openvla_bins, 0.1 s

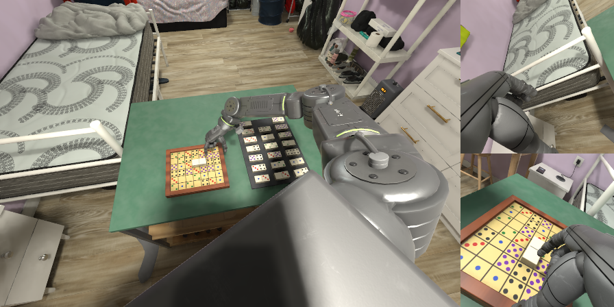R -61 -9 743, 5 76 65, -98 16 -11, 46, tips 13 -1 104, 13 79 105, 5 37 62, -9 34 55, -18 32 50. L -516 124 255, 0 55 84, 57 69 -45, 81, tips 13 10 103, 18 -89 104, 3 -90 105, -11 -90 102, -24 -88 86. Base. Head -35 57. Camera 1417, 0 -54 -84

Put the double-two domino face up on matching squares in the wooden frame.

147 124 132 134 128 128 144 128 128 128 128 128 128 128 128 128 128 128 128 128 128 128 128 128 128 128 128 128 255 128 128 128 128 128 128 128 128 128 128 128 128 128 128 128 128 128 128 128 128
